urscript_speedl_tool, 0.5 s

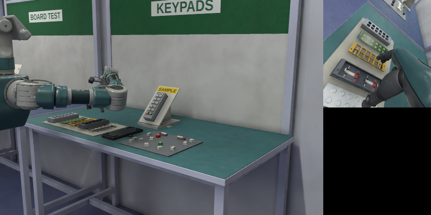R -355 373 1827, -2 100 0, -73 -2 68, 96, tips 15 -12 123, 24 105 124, 6 106 125, -10 40 66, -22 39 60. Base. Camera 1300, 0 20 98, 100 0 0

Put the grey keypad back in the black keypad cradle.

speedl(in_tool([0.002, 0.018, 0.003, 0.04, -0.02, -0.06]), a=5)
rq_move(0)
set_thumb([0.000, 0.000, 0.000])
set_index([0.000, 0.000, 0.000])
set_middle([0.000, 0.000, 0.000])
set_ring([0.000, 0.000, 0.000])
set_little([0.000, 0.000, 0.000])
set_base([0.000, 0.000, 0.000])
